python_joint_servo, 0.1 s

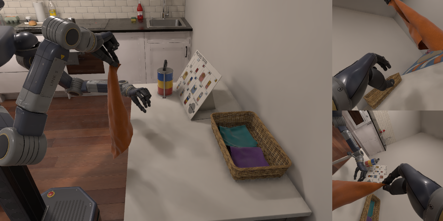R joints 39 93 -37 83 104 -83 -46, 514 -106 1311, 52 27 -81, -3 95 30, 0, tips 14 38 126, 24 48 125, 8 49 127, -10 43 56, -22 42 51. L joints 46 41 -66 76 133 -38 -92, 607 62 1012, 50 -71 -50, -29 41 -86, 35, tips 15 -22 124, 24 -72 125, 6 -72 125, -10 -40 66, -21 -39 59. Torso joints 592. Base. Camera 635 -859 1604, 6 83 -55, 100 -7 0
right.servo_j([0.689, 1.630, -0.646, 1.454, 1.815, -1.445, -0.809])
right.gripper.move(0.000)
right.move_thumb(0.014, 0.038, 0.126)
right.move_index(0.024, 0.048, 0.125)
right.move_middle(0.008, 0.049, 0.127)
right.move_ring(-0.010, 0.043, 0.056)
right.move_little(-0.022, 0.042, 0.051)
left.servo_j([0.806, 0.716, -1.154, 1.326, 2.316, -0.665, -1.600])
left.gripper.move(0.035)
left.move_thumb(0.015, -0.022, 0.124)
left.move_index(0.024, -0.072, 0.125)
left.move_middle(0.006, -0.072, 0.125)
left.move_ring(-0.010, -0.040, 0.066)
left.move_little(-0.021, -0.039, 0.059)
torso.move(0.592)
base.move(0.000, 0.000, 0.000)

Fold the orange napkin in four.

right.servo_j([0.646, 1.645, -0.635, 1.338, 1.875, -1.516, -0.891])
right.move_thumb(0.018, 0.064, 0.115)
right.move_index(0.021, 0.040, 0.122)
right.move_middle(0.005, 0.037, 0.120)
right.move_little(-0.021, 0.041, 0.051)
left.move_index(0.024, -0.071, 0.125)
left.move_middle(0.006, -0.071, 0.125)
left.move_little(-0.021, -0.039, 0.060)
